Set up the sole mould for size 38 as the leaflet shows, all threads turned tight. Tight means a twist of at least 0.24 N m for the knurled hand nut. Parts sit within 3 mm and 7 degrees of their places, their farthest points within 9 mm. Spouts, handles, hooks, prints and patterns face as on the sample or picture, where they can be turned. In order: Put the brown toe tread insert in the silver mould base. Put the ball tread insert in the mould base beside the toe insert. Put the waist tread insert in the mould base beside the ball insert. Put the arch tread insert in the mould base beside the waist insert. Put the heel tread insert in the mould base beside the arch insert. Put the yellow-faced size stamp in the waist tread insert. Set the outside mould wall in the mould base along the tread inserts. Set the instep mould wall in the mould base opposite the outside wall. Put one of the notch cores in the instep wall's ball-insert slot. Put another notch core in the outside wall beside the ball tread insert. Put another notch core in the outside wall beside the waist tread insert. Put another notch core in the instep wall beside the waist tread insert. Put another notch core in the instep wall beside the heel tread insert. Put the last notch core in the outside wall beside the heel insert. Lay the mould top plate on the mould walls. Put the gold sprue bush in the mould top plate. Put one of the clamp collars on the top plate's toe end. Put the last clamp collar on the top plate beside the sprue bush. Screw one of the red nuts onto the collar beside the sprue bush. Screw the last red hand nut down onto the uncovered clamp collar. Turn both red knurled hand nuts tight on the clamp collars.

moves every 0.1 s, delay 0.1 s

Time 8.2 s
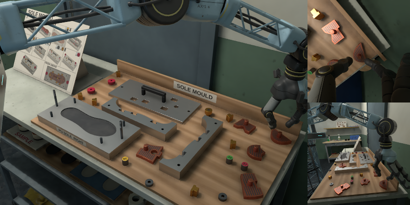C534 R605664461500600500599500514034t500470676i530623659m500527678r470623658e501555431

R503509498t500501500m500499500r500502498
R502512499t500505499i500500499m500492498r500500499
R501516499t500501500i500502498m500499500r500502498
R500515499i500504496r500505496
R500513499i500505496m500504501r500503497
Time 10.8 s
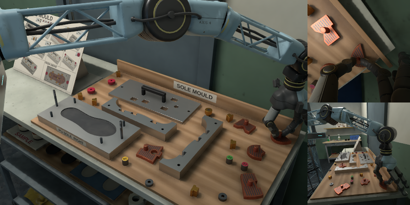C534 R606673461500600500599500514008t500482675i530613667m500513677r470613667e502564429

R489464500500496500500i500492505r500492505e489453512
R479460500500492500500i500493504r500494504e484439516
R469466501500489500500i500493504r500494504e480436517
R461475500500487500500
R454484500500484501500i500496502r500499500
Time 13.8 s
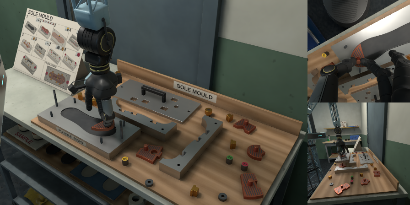C534 R459661461500600500458500591007t500482675i530594676m500513677r470596676e445476444

hold
hold
hold
R500499502
R500499504
R500500504500499500500
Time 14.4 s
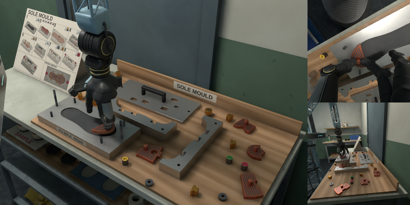C534 R459663461500600500458500591007t500482675i530594676m500513677r470596676e447479446

R501500503
R501500501
R500501501
R499503500
R500506500
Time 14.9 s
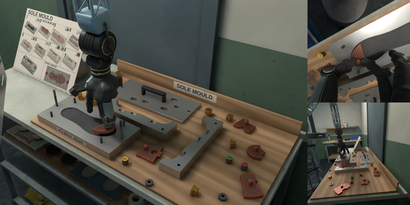C534 R459663462500600500458500591007t500482675i530594676m500513677r470596676e447480447

R500507499
R500506499
R500503499
R501502499
hold
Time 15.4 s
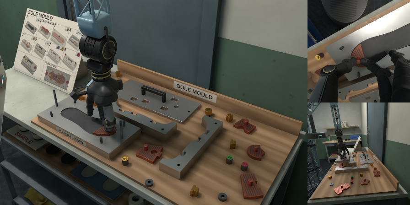C534 R459666462500600500458500591007t500482675i530594676m500513677r470596676e448482449

hold
hold
R500500499t500517493m500474487r500499500
R500501500t500506498m500491497
Rt500499500m500500501r500501500
Rm500501500r500501500
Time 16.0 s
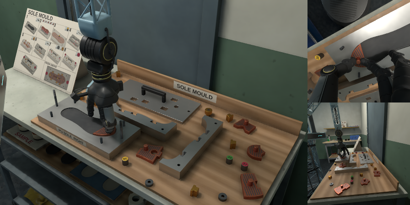C534 R459667462500600500458500591008t500482675i530594676m500513678r470594676e449483449

R500499500t500500499
R500498499t500500499m500501499
R500491499t500498499m500503499
R500481499t500493500i500510495m500509499r500509495
R503470498501501500500t500489501i500519489m500512500r500517490
R508464496500502500500t500492501i500520488r500517490
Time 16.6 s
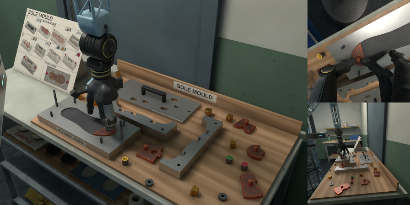C534 R459663462500600500458500591017t500478675i530596675m500518677r470597675e447480447

R521464490500506500500t500496501i500519488m500505501r500516489e494472466
R533469484500509501500i500513491r500513490e502478464
R545480477500512501500i500508494r500510492e514489467
R551492474500514500500i500503497e522499473
R554501473499515500500i500501499
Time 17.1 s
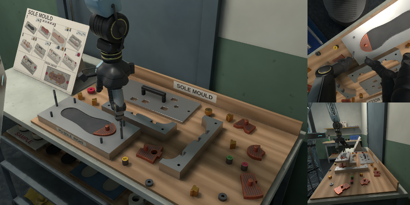C534 R469648457500600501466499594034t500470676i530622659m500528678r470620661e446468430

R555505473499515500500i500502498r500501499
R555506472500515500500i500504496
R555506472500516500500
R555505472500516500500
R555506473500515499500i500503497
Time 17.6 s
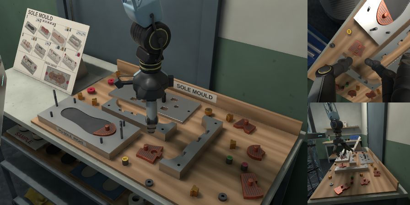C534 R497649443500600501492499600034t500470676i530622659m500528678r470624657e462473419

R555506473500515499500i500503497
R555506472500515499500
R555506472500515499500
R555506473500515499500i500503497e522519491
R555506473500515500500
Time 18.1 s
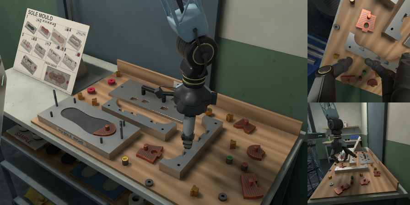C534 R525652429500600500520500598034t500470676i530621660m500528678r470625657e475481410

R555506473500515500500
R554507472500515499500i500503497
R552508473500514499500
R547512477500513499500i500503497
R541517480500511499500i500503497
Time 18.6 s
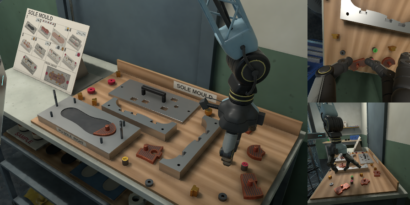C534 R556656413499600501548500588034t500470676i530619662m500528678r470625657e487493405

R527520486499508499500i500503497
R514518493500504499500i500503497
R504511499500501499500i500503497
Ri500504496
hold
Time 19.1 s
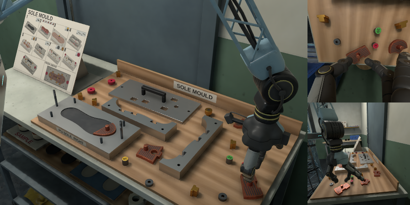C534 R569664407500600500558500582034t500470676i530616664m500528678r470625657e495505402

Ri500506495
R500500500
hold
R500503500t500504500i500508493m500497500
R499510500500501500500t500505500i500507494m500495500
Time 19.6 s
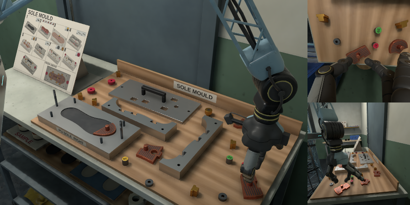C534 R569664407500600500558500582034t500470676i530618663m500528678r470625657e495505403

R499516500t500505500m500495500
R499519499t500505500m500495500
R500516499t500505500m500495500
R500511500t500505500m500495500
R500506500t500505500m500495500
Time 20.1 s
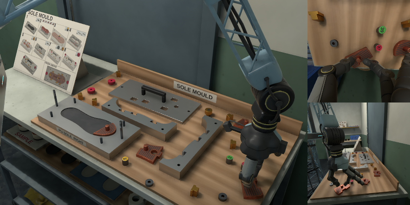C534 R568670407500600500558500581022t500476676i530624657m500522678r470625657e498510403

Rt500505500m500495500
R500500500t500505500m500495500
Rt500500499m500498500
Rt500508497i500498501m500487495r500497502
Rt500517492i500495504m500475487r500493506
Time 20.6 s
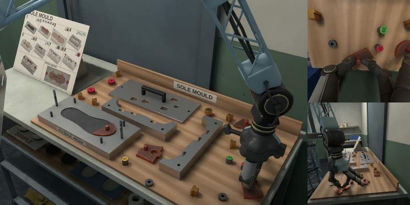C534 R568673407500600500558500581011t500481676i530624657m500516679r470624657e498511403

Rt500524489i500493506m500466481r500493506
Ri500492506r500492506
Ri500492506r500492506
Ri500492506r500492506
Ri500492505r500492505
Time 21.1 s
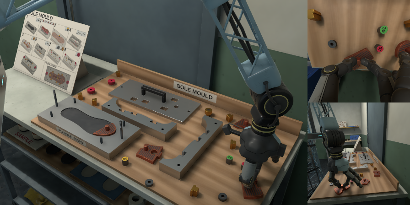C534 R568673407500600500558500581007t500483675i530614665m500514677r470614665e499511403

R500494500i500492505r500492505
R500485500i500492505r500492505
R492476504500496500500i500492505r500492505
R479470510500488500500
R465472518500480500500
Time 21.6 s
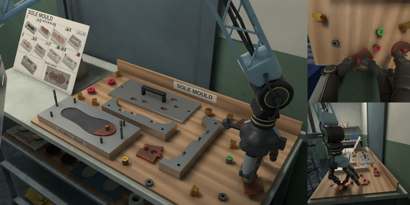C534 R567667408500600500555500583007t500483675i530602674m500514677r470601674e497507402

R455476523500474500500e476465506
R448482526500470500500
R445484528500467500500
R444485528499467501500
R444486528499467501500
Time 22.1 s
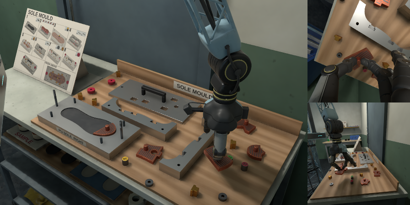C534 R542657420501600501508499600007t500483675i530599675m500514677r470599675e485489404

R444486530500467501500
R444486529500467501500
R445486528500467501500
R444486528500467501500
R445486529500467500500
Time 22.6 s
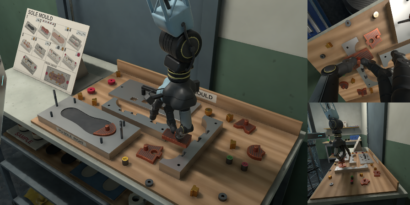C534 R514650435501600500451500587007t500483675i530599675m500514677r470599675e472477408

R444486528500467500500
R444486529500467501500
R444486529500468501500
R445486528500468501500
R445486528500467501500e473487512
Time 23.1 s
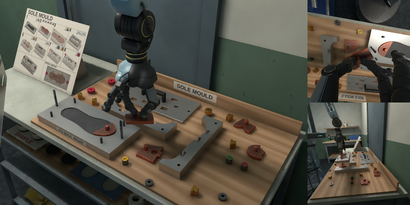C534 R485643450501600500411501545007t500483675i530599675m500514677r470599675e458468414

R445489528500467501500e475490514
R446494528500468501500
R451506525500471501500
R459521522501476500500
R469534516501482501500
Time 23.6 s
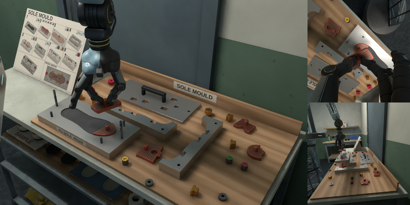C534 R460641463500600500400500495007t500483675i530599675m500514677r470599675e446464423

R480541510500488501500
R490538504500494500500
R496530501
R498518501
hold
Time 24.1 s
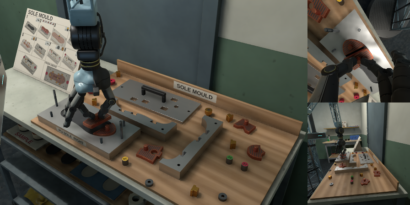C534 R450661468500600500403500475007t500484675i530599675m500514677r470599675e444477445

R501500500
R501498499
hold
hold
R501500500500499502500
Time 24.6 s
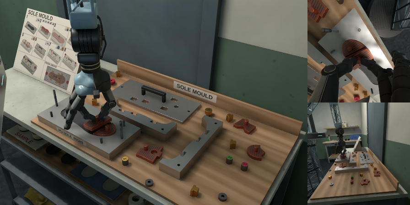C534 R450662468500600500403500476007t500484675i530599675m500514677r470599675e444479448

R502501500501499503500
hold
R500502499
R498504500
R500506500
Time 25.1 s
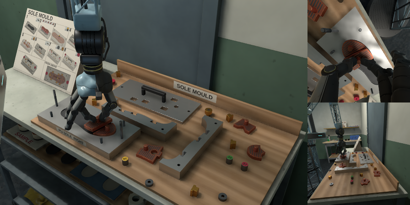C534 R451663468498600501403498475007t500484675i530599675m500514677r470599675e449480445

R501506500
R500505499
R500503499
R500502499
hold
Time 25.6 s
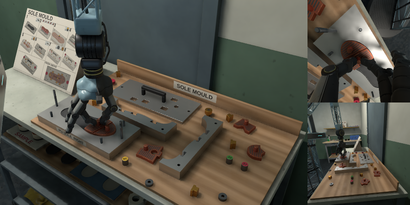C534 R451666468498600501403498475007t500484675i530599675m500514677r470599675e449483448

hold
hold
hold
R500500500t500517493m500474487
R500501500t500506498m500491497
Rt500499500m500500501
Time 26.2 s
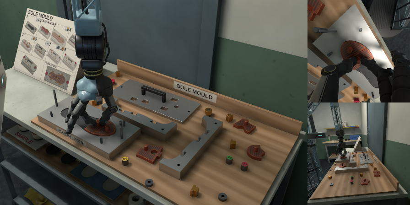C534 R451667468498600501403498475008t500483675i530599675m500514678r470599675e449483449

Rm500501500
hold
R500498500t500499500m500500499
R500490500t500497499m500502499
R502481498t500492500i500508495m500507499r500508495
R509472494500504500500t500489500i500515491m500511500r500515491
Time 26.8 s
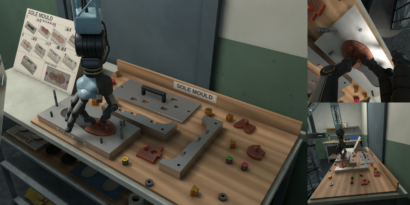C534 R451664468498600501403498475014t500480675i530600675m500518678r470599675e449482448

R518467489499509501500i500516490r500519487
R532470481499515502500i500513491e518480449
R543477474499521503500i500507494m500501500r500510492e517485454
R550484471500525504500i500505495r500507494e516491462
R552489470500526504500i500505496r500505496e519496465
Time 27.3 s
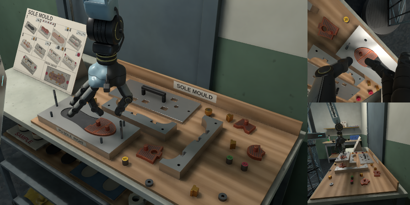C534 R463651460496600501400496494034t500470675i530618663m500528678r470619662e455472427

R552498469500525503500i500504497
R550508470500524502500r500501499
R541521476500520502500i500505496
R529533482500515502500i500505496
R516535490500508501500r500503497
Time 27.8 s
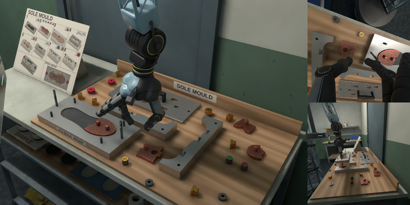C534 R489654445490599504408490539034t500470675i530621660m500528678r470622660e468475412

R507528496500503499500
R502516499500501499500
hold
hold
Rr500504496
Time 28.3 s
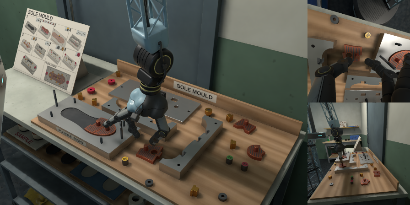C534 R492664443490599505411489544034t500470675i530625657m500528678r470622660e478485413

hold
hold
R500507500500499500500t500502500m500498500r500503497
R500514500t500504500m500495500
R500519500500499500500
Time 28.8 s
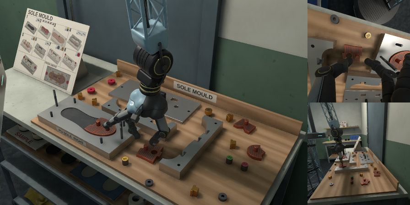C534 R492666443491599505410489543033t500471675i530625657m500527678r470621660e478485413

R500518500501499499500t500504500m500495500
R499513500t500504500m500495500
R499508500500499500500t500504500m500495500
R500504500t500504500m500495500
R500502500500500500500t500504500m500495500
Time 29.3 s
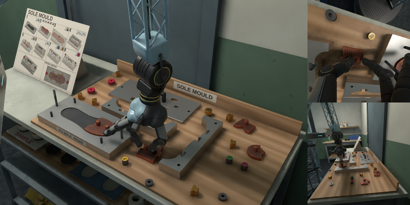C534 R492673443491599505410490542019t500477675i530625657m500519678r470621660e482491416

Rt500503501m500495500
Rt500503501m500495500
Rt500504501m500500499
Rt500501500m500500499
Rt500507497i500497502m500486494r500502498
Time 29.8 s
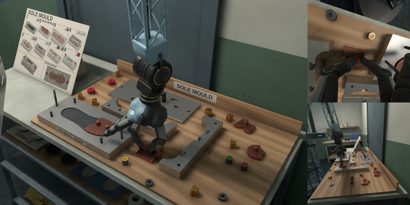C534 R492673443491600505410490542012t500480676i530625657m500516679r470621660e482491416

Rt500515493i500494505m500472487r500499501
Rt500521490i500493506m500464481r500495504
Ri500492506r500493505
R500499500t500518492i500492506m500470485r500492506
R500492500t500513495i500492506m500478490r500492505
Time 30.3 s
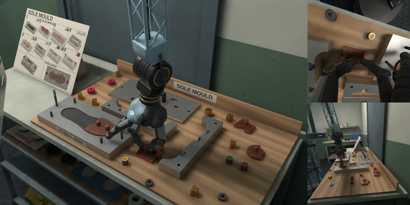C534 R492673443491599505410490542007t500483675i530616664m500513677r470614666e482492416

R500482500t500508497i500492505m500485494r500492505
R499468500t500511495i500492505m500482492r500492505
R496458501t500514494i500492505m500479490r500492505e474467489
R492452505500501500500t500517492i500492505m500476488e467463491
R486452509t500519491i500493504m500473486r500497502e464463492
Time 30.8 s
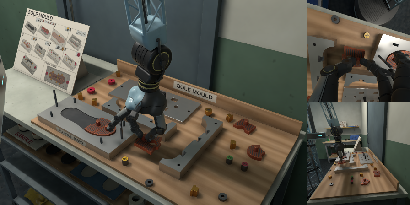C534 R492662443491599505410490542008t500481676i530605671m500512677r470603673e476483412

R476457515500502500500t500521490m500470484r500499500e463467498
R466466521500503500500t500522490m500469483e463473506
R457480527499504500500t500522489i500498500e467482517
R452492530499505500500r500498501e471491525
R450500532500505501500i500498501r500496501e475497531
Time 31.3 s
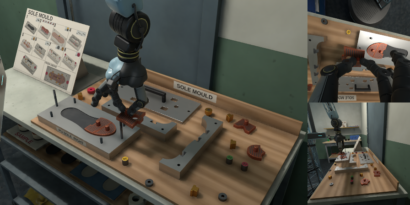C534 R475643454492600505412490547007t500482675i530597675m500512677r470600674e458467413

R449504532500505501500e475500533
R449506532500505500500i500498501r500497501
R450507531500504500500
R453511529500504500500
R458517526500504500500
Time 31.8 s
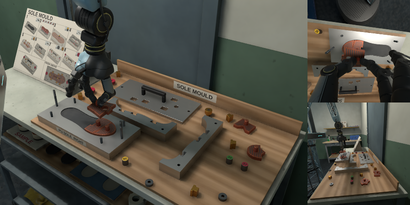C534 R449646470492600506416490554007t500482675i530595676m500512677r470595676e444467431

R466526521501503500500
R475531515501502500500
R486529508
R494522504
R499511501
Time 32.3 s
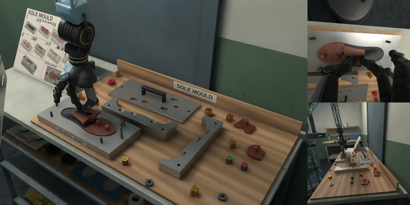C534 R436660479492599506419490558007t500482675i530594676m500512677r470595676e439477449

hold
hold
hold
hold
hold
R499499498497500498500
